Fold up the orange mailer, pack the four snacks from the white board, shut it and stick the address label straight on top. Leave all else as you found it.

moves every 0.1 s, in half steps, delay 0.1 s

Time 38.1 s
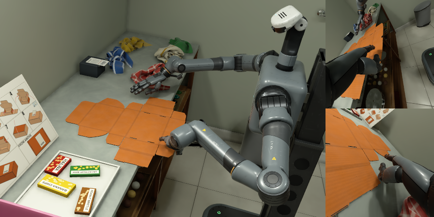C531 R508731664484598489410481460049t535582592i533643597m506653601r478644597e625679686 L538731535499600504516504401050t535418591i533357597m506346600r478355597e604679448

R463514521494476515500 L501546503
R465514522494476515500 L500540500500500500500
R464512515496478516500 L500536500
R463510489496484511500 L500524500r500501502
R460506460497490505500 Lr500503503
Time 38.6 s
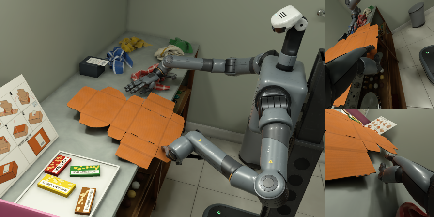C531 R498734669474594479425467443049t535582592i533643597m506653601r478644597e613684679 L539744536499600506511506401050t535418592i533357597m506347601r478354595e604684450

R458504447498494504500 Lt500500499r500504504
R457504445498494504500 Lr500502501
R457504445498494504500e459496471 Lr500503502
R458504447498494504500e460492469 Lr500502502
R458504447497496505500
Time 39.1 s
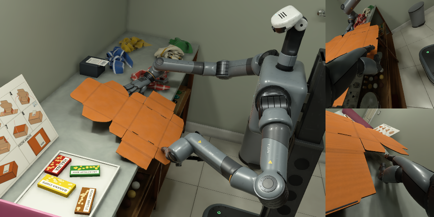C531 R487736656472592474431462439049t535582592i533643597m506653601r478644597e601685670 L539745536499600506511506401049t535418591i533357597m506347601r478356597e604684450

R462504449497496505500 Lr500503505
R476502469 Lr501505506
Lr500504505
Lt500500501r500502502
Lr500498498
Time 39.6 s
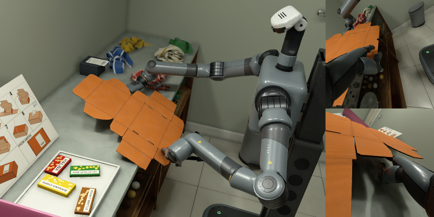C531 R479736645470591472434459438049t535582592i533643597m506653601r478644597e593684663 L539745535499600506511506401049t535418591i533357597m506347601r478359601e604684450

Lr499495494
Lr499493491
Lr499494492
R500500500i501504495 Lr500496494
Ri501505493 Lt500500499r500501501
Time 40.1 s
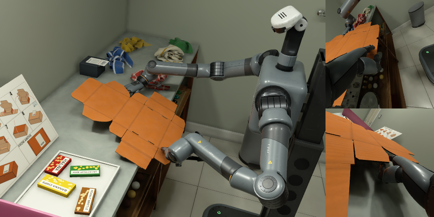C531 R479736646470591472433459438049t535582592i533643597m506653601r478644597e593684663 L539745535499600505511506401050t535418592i533357597m506347601r478352592e604684450

Lr500504505
Ri501504493 L499486502r501504506
Ri501504493 L495442509498496499500r501504506
Ri501504493 L488410525496490500500
Ri501504493 L474422559494482499500r500501501
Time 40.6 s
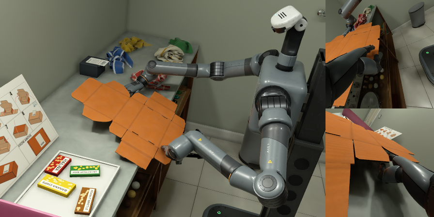C531 R479736646470591472433459438052t535582592i534647591m506653601r478644597e593684663 L538740536499600505513505401049t535418591i533357597m506347601r478355596e603683450

Rt500500499i501504493 L462448586495478497500r500499498e419536544
L453464602495476497500r500497496e407552565
L454472605494476499500t500500501e407550577
Ri500501498 L456480604496476500500
R502498501500498500500i500499501 L463494592496478500500
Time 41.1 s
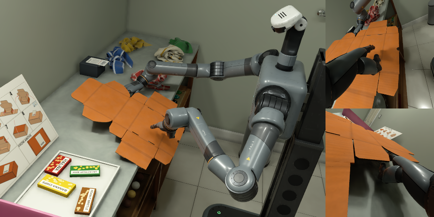C531 R479737646470591472433459438053t535582591i534650587m506653601r478644597e593684663 L528726558501600498532498405049t535418591i533357597m506347601r478356598e582690462

Ri500498503 L473522565495484497500
Ri500498503 L484544537496490498500
L493552517498496499500
Ri500502497 L499550506
Ri501504493 L502552501t500500499r499495493
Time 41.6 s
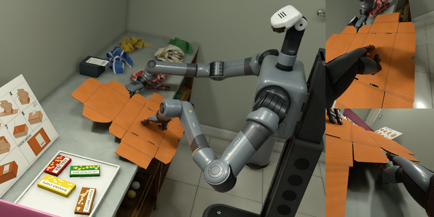C531 R479737646470591472434459437051t535582591i534646593m506653601r478644597e592683663 L521731573503600494544493411050t535418592i533357597m506347601r478355597e572697477

R498490499504496502500t500500501 L502550501m500503504
R495466497512480507500i501504493 L502540501m500507508r499495493
R496440495520464513500i501504493 Lm500513514r500499498
R506424497526460519500 L505520498i500502502m500513515r500503504
R525420500530462521500i501504493 Lm500514515r501506508
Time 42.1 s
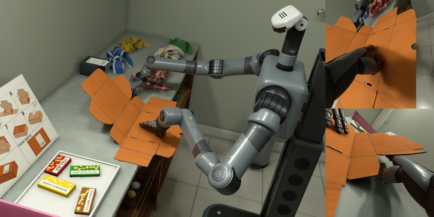C531 R479730645469592475446461425052t535582592i534647591m506653601r478644597e590680663 L521738574500600498545499411052t535418591i533356595m506343596r477350589e575700476

R546422496530464521500i501504493 Lt500500499
R562430491528466515500e554484559 L506520497488502493500i500503503
R574446486530476503500t500500499 L506520497m500514515
R583468482532486488500i500501498
R584498480532498472500i500499501 Lm500514514
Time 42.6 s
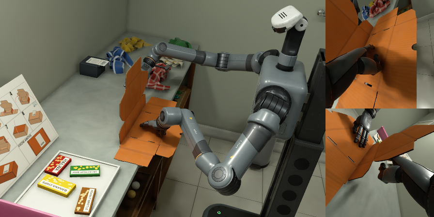C531 R492711644461591491477480405053t535582592i534650587m506653601r478644597e601675676 L521737574499600499545499411050t535418590i533358596m506345598r478355596e575700476

R575524484530508462500i500498503 Lt500500501m500514514
R556546490522518460500i500498503 Lt500500502i500501502
R537556495516522463500 Lm500514514
R523552496507518472500
R513538498501514482500i500501498 Li500501501
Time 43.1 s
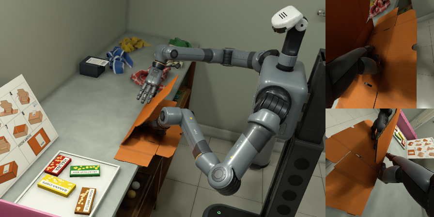C531 R511717641491599515467511406051t535582591i534647591m506653601r478644597e606671681 L521737574499600499546499411051t535418592i533358597m506345599r478355596e575700476

R505522498i500502497
Rt500500501i500503496 Li500500499
Rt501499504i500503496
Rt501498506i500500499 Lt500500499
Ri500497504
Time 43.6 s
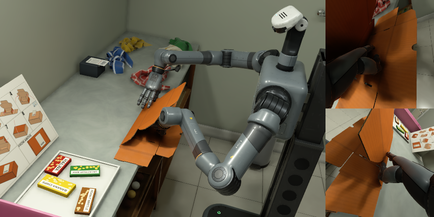C531 R513722641500599515461513409052t535583590i534650587m506653601r478644597e605672680 L521737574499600499546499411051t535418592i533357596m506345599r478355596e575700476

Rt501496507i500497505
R497506501t501495508i500499501 Li500500501
Rt500493509i500501498 Li500502503
R492506507499504497500t500491510i500500499 Li500503504m500514514r500501501
R472502526498518492500t499489511i500497504
